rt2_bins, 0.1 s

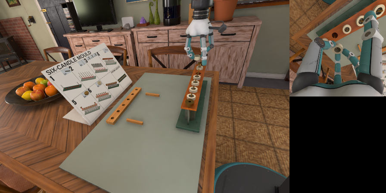R 464 -126 217, 1 0 -100, 96 28 1, 26, tips 0 -22 146, 94 -30 143, 12 17 146, -12 17 146, -100 -33 140. Base. Camera 275 525 455, 52 -64 -56, -82 -56 -12

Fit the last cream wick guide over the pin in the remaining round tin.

0 126 126 124 128 128 124 236 128 128 128 128 128 128 128 128 128 128 128 128 128 128 128 128 128 128
